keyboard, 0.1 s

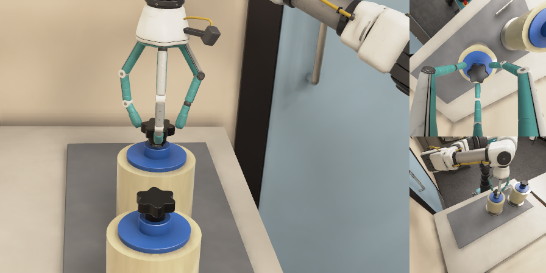R -42 462 986, 0 100 0, -84 0 -55, 64, tips 0 -39 199, 33 19 199, -33 19 199. Base. Camera 1524, 3 43 90, 100 -7 0

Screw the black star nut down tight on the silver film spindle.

> x6 thumb 0 5 0 index -5 -2 0 middle 4 -3 0
